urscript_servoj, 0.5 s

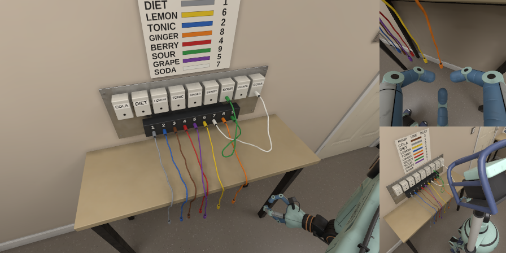R joints 67 71 113 86 67 -63, 269 -241 702, 75 44 -50, 16 -85 -50, 30, tips 0 -23 133, 20 11 133, -20 11 133. Torso joints 262. Base. Camera 52 187 1515, 69 -20 -69, -28 -96 0
servoj([1.1664, 1.2339, 1.9711, 1.5064, 1.1757, -1.1002])
rq_move(201)
set_thumb([0.000, -0.023, 0.133])
set_index([0.020, 0.011, 0.133])
set_middle([-0.020, 0.011, 0.133])
set_torso([0.262])
set_base([0.000, 0.000, 0.0000])

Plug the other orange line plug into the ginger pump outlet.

servoj([1.0276, 1.7957, 1.4240, 1.6976, 1.5417, -0.6157])
set_index([0.019, 0.012, 0.132])
set_base([0.000, 0.000, 0.0005])
